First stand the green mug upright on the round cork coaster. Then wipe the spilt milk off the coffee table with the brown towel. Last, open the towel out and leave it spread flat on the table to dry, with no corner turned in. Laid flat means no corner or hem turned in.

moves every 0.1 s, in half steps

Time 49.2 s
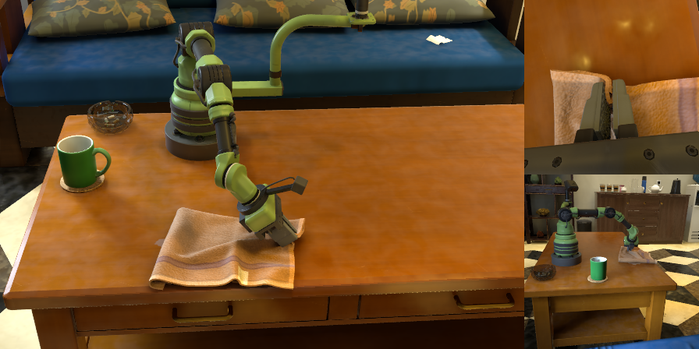C533 R519713512561579500501500400007

R550500500499506492500
R550498500497508490500
R550498500497508490500
R550500500496510492500
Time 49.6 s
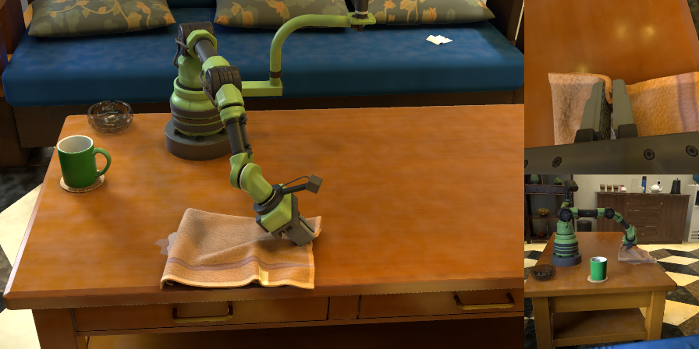C533 R526713512565576497497499400007

R550500500496510492500
R550500500493508492500
R550498503493508492500
R550498503492508494500
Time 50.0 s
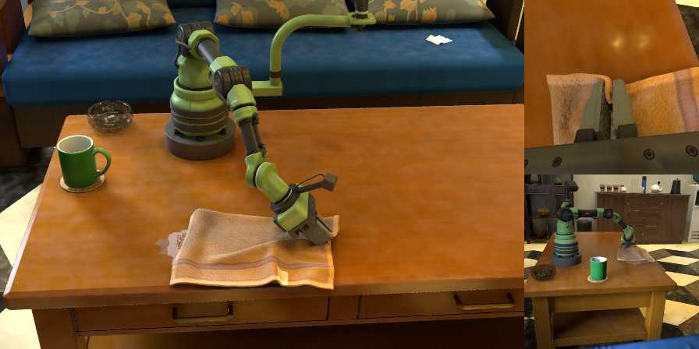C533 R537713513568572490491495401007

R550498503492508494500
R552498504489506492500
R554498506488506493500
R557498508486506492500
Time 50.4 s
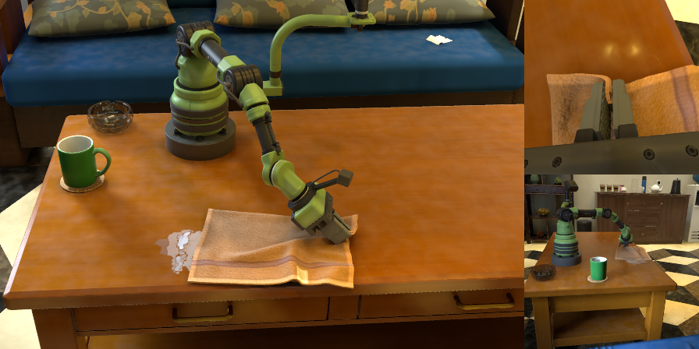C533 R545713514570569484487490401007

R557498508486506492500
R539498505
R519500502
R506500499
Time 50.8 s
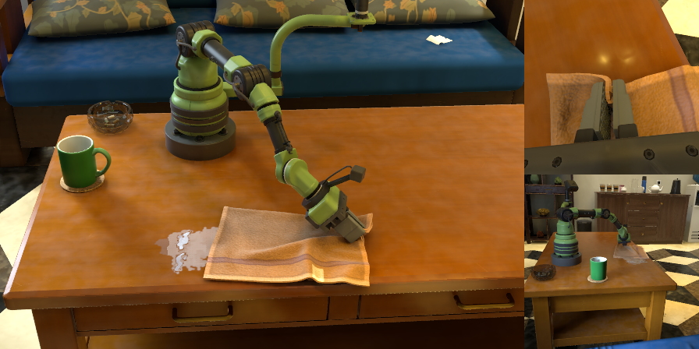C533 R552712515572566478484485402007

hold
hold
R525498504496502495500
R550498510492504491500
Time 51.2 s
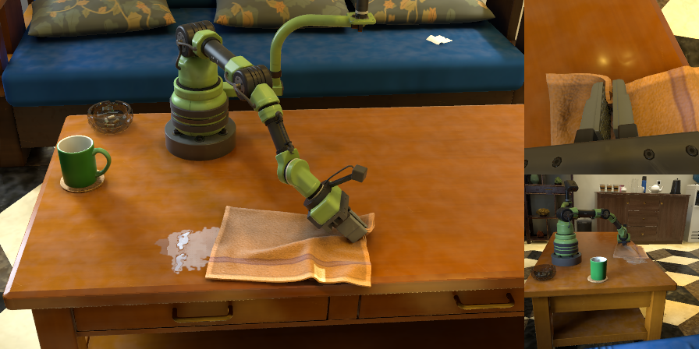C533 R555712515573564477484484403007

R570498521490504490500
R575498524490502493500
R574498531494498495500
R572500537495494496500
